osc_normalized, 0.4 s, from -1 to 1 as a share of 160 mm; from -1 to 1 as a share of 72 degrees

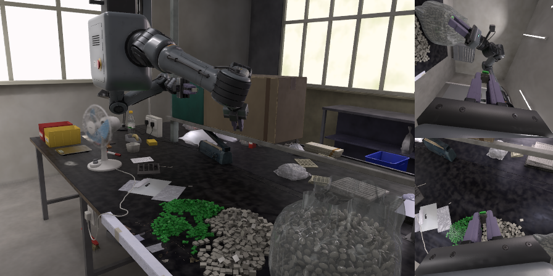R 448 -196 406, 43 36 -82, 64 -77 0, 16. L 324 6 550, 0 -100 0, 0 0 100, 16. Base. Camera -347 -1324 697, 48 84 -24, 87 -49 3

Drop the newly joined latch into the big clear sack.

[0.000, 0.000, 0.000, 0.000, 0.000, 0.000, 1.00, 0.000, 0.000, 0.000, 0.000, 0.000, 0.000, 1.00, 0.023, -0.135, -0.044]
